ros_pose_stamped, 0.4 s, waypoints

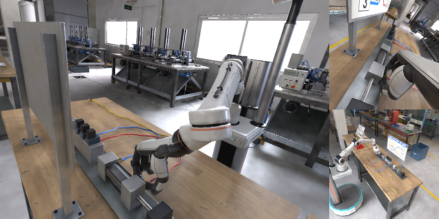R 790 116 42, 16 -1 -99, -6 -100 0, 0, tips 21 51 155, 26 80 157, 9 64 89, -14 61 80, -31 59 72. Base. Camera 1066 422 445, -68 -64 -35, -71 70 11
pose: {position: {x: 0.7902, y: 0.1161, z: 0.0419}, orientation: {x: 0.996, y: -0.028, z: 0.080, w: 0.001}}
gripper: {position: 0.0002}
thumb: {thumb_x: 0.0206, thumb_y: 0.0508, thumb_z: 0.1547}
index: {index_x: 0.0257, index_y: 0.0804, index_z: 0.1570}
middle: {middle_x: 0.0092, middle_y: 0.0643, middle_z: 0.0893}
ring: {ring_x: -0.0141, ring_y: 0.0613, ring_z: 0.0797}
little: {little_x: -0.0309, little_y: 0.0593, little_z: 0.0725}
base: {forward: 0.0000, left: 0.0000, turn_left: 0.000}

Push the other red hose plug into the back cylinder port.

pose: {position: {x: 0.7900, y: 0.1165, z: 0.0433}, orientation: {x: 0.996, y: -0.029, z: 0.079, w: 0.001}}
gripper: {position: 0.0058}
thumb: {thumb_x: 0.0204, thumb_y: 0.0466, thumb_z: 0.1548}
index: {index_x: 0.0247, index_y: 0.0847, index_z: 0.1571}
middle: {middle_x: 0.0092, middle_y: 0.0644, middle_z: 0.0893}
ring: {ring_x: -0.0142, ring_y: 0.0616, ring_z: 0.0791}
little: {little_x: -0.0303, little_y: 0.0593, little_z: 0.0727}
base: {forward: -0.0003, left: 0.0000, turn_left: 0.000}
